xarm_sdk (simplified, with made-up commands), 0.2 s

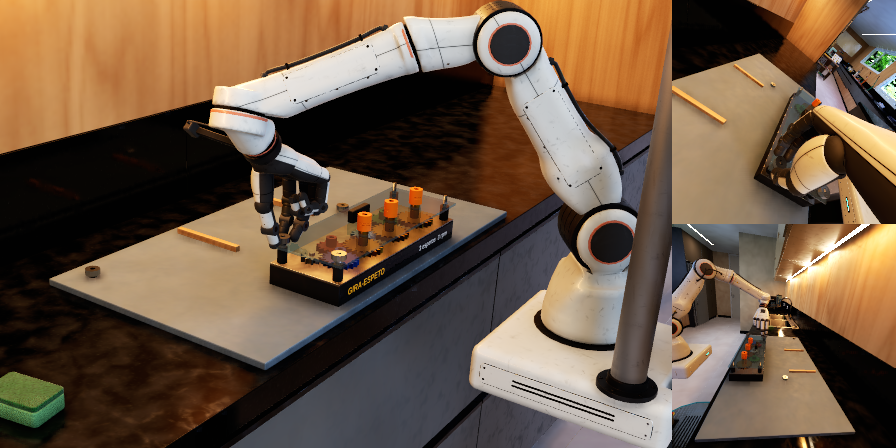R 558 191 112, 0 -6 -100, -1 -100 6, 20, tips 21 46 177, 34 86 178, 9 87 178, -14 57 94, -30 56 85. Base. Camera -362 1471 736, 50 -79 -36, -83 -55 5
arm.set_servo_cartesian([557.8, 191.4, 112.4, 176.7, -0.1, -0.8])
arm.set_gripper_position(123)
arm.move_thumb(21.4, 45.7, 177.2)
arm.move_index(34.0, 86.2, 177.8)
arm.move_middle(9.3, 87.2, 178.0)
arm.move_ring(-13.9, 57.0, 93.5)
arm.move_little(-30.4, 55.5, 84.5)
base.move(0.0, 0.0, 0.0)

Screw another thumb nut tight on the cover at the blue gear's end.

arm.set_servo_cartesian([558.6, 190.6, 112.6, 176.7, 0.0, -17.0])
arm.set_gripper_position(125)
arm.move_thumb(21.5, 44.2, 176.8)
arm.move_index(34.0, 83.6, 177.8)
arm.move_middle(9.3, 88.4, 177.9)
arm.move_ring(-14.0, 56.9, 93.4)
arm.move_little(-29.8, 55.7, 84.1)
